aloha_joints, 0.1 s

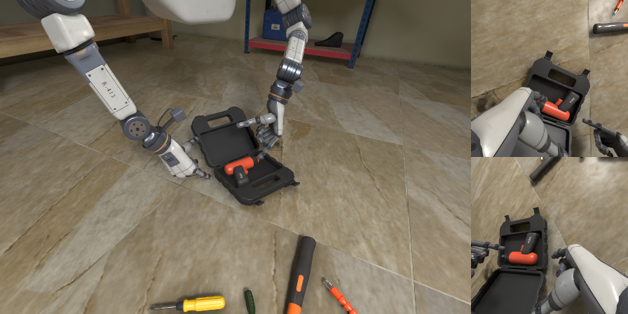R joints 48 46 -130 76 36 18 125, 251 -140 75, -35 82 -45, 70 -9 -71, 72, tips 15 -13 123, 16 105 124, 6 44 75, -10 40 66, -22 39 59. L joints 21 31 -65 88 51 -52 103, 302 -2 112, -31 -80 -52, -43 -37 83, 72, tips 15 12 123, 15 -106 124, 6 -44 74, -10 -40 66, -21 -39 60. Torso joints 17. Camera 763 -429 490, -64 51 -57, 61 79 2
[0.362, 0.543, -1.143, 1.533, 0.898, -0.912, 1.791, 0.75, 0.015, 0.012, 0.123, 0.015, -0.106, 0.124, 0.006, -0.044, 0.074, -0.010, -0.040, 0.066, -0.021, -0.039, 0.060, 0.842, 0.812, -2.266, 1.327, 0.627, 0.307, 2.187, 0.75, 0.015, -0.013, 0.123, 0.016, 0.105, 0.124, 0.006, 0.044, 0.075, -0.010, 0.040, 0.066, -0.022, 0.039, 0.059, 0.017]

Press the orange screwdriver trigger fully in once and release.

[0.360, 0.443, -1.157, 1.397, 0.869, -0.865, 1.767, 0.75, 0.015, 0.012, 0.123, 0.015, -0.106, 0.124, 0.006, -0.044, 0.074, -0.010, -0.040, 0.066, -0.021, -0.039, 0.059, 0.850, 0.721, -2.294, 1.215, 0.633, 0.340, 2.250, 0.74, 0.015, -0.013, 0.123, 0.015, 0.105, 0.124, 0.006, 0.043, 0.074, -0.010, 0.040, 0.066, -0.022, 0.039, 0.059, 0.017]
